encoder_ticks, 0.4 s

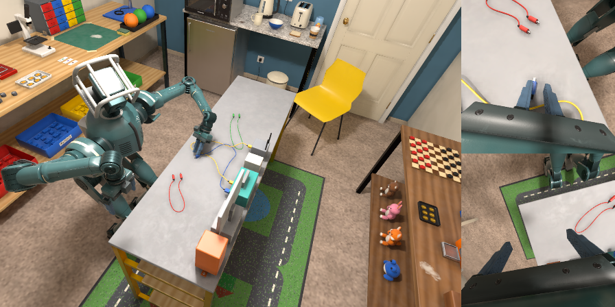R joints -5 124 31 106 -49 101 -149, 339 -340 262, 0 0 -100, 0 100 0, 110. L joints 94 74 -98 117 -59 65 -85, 374 208 35, -6 -61 -79, -88 41 -24, 23. Torso joints 245. Base. Camera 845 -765 1160, -19 67 -72, 92 38 11
1996,3461,2403,3258,1485,3194,357,110,3114,2893,932,3379,1381,2784,1077,23,245,0,0,2048

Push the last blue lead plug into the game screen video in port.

1995,3462,2403,3257,1485,3194,357,110,3077,2929,935,3408,1359,2691,1004,23,245,0,0,2048
